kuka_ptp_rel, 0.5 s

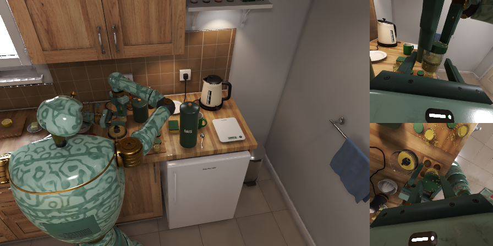R joints 95 41 -76 100 141 -131 -20, 466 -201 274, 1 0 -100, -80 -60 -1, 43. L joints 57 -1 -59 62 -66 58 81, 464 -204 228, -17 -98 1, -98 17 1, 70. Torso joints 426. Base. Camera -711 -297 1215, 73 -16 -67, -20 -98 2

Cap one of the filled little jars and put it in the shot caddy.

R: GRIP(33.2)
L: PTP_REL {A1 0.17, A2 -1.25, A3 -0.22, A4 -1.06, A5 -0.03, A6 -0.48, A7 -0.10}
